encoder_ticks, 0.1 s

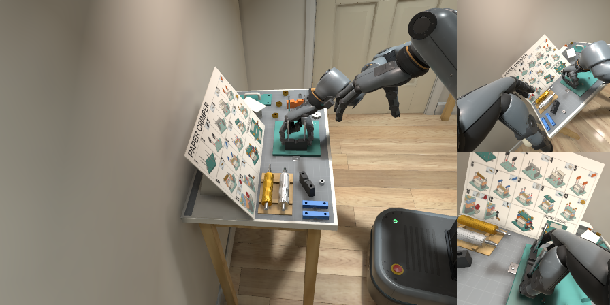R joints 44 30 -54 108 26 -75 78, 571 54 849, -3 33 -94, 100 2 -3, 45, tips 17 4 123, 27 87 125, 6 45 64, -13 42 57. L joints 24 99 18 129 -82 90 -132, 383 211 1114, 0 0 -100, -100 0 0, 96, tips 17 13 122, 29 -106 123, 6 -107 125, -18 -107 121. Torso joints 567. Base. Camera 443 868 1609, 31 -65 -69, -94 -30 -14
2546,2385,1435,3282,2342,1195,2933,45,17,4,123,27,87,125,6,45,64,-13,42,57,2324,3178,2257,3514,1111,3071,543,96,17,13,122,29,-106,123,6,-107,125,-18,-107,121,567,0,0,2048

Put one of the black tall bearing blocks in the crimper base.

2545,2385,1435,3282,2342,1194,2933,50,17,1,123,27,90,125,6,45,64,-13,41,57,2324,3178,2257,3514,1111,3071,543,96,17,13,122,29,-106,123,6,-107,125,-18,-107,121,567,0,0,2048
